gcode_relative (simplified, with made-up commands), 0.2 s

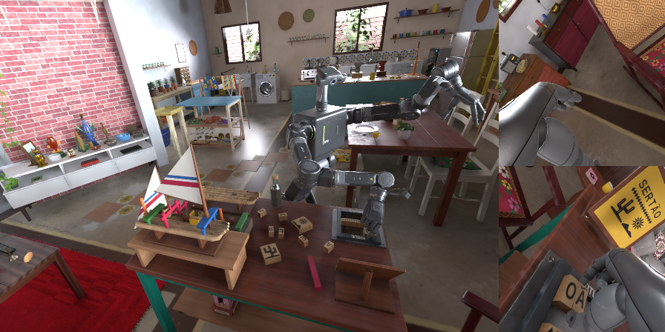R 513 -293 973, -21 -14 -97, 58 -81 0, 25, tips 14 19 125, 15 73 125, 6 45 63, -10 43 56, -22 42 51. L 568 208 1342, 0 0 -100, -100 0 0, 96, tips 15 12 123, 21 -106 124, 4 -106 125, -13 -107 122, -28 -104 102. Base. Camera 891 -1081 1710, -76 47 -45, 56 82 -10

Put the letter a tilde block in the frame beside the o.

T1 G91 G1 X0.2 Y-0.5 Z7.6 A0.0 B0.0 C0.0 S28.5
T1 M100 (thumb) -0.1 -3.0 0.1
T1 M100 (index) 0.0 3.3 0.0
